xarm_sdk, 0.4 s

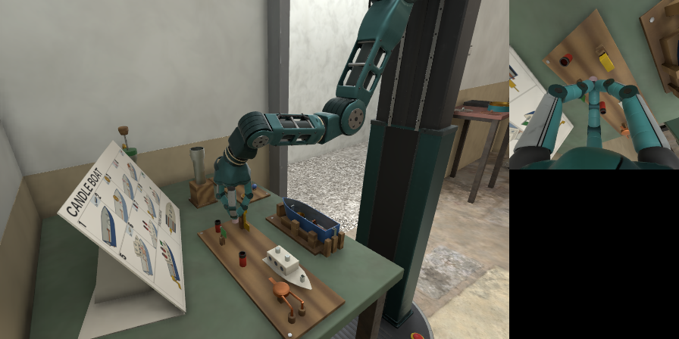R 515 -109 89, 0 0 -100, -41 91 0, 2, tips 0 -10 152, 8 5 152, -8 5 152. Base. Camera 811 435 460, -52 -77 -38, -82 57 -3
arm.set_servo_cartesian([515.0, -108.7, 88.8, -179.8, 0.1, -156.0])
arm.set_gripper_position(14)
arm.move_thumb(0.0, -9.9, 151.9)
arm.move_index(8.3, 4.8, 152.2)
arm.move_middle(-7.9, 4.6, 152.1)
base.move(0.0, 0.0, 0.0)

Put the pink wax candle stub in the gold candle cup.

arm.set_servo_cartesian([439.2, -80.0, 117.8, -179.9, -0.2, -141.0])
arm.set_gripper_position(0)
arm.move_thumb(0.0, -3.2, 148.9)
arm.move_index(-1.4, -1.0, 146.5)
arm.move_middle(1.8, -1.3, 146.3)
base.move(-0.2, 0.0, 0.0)
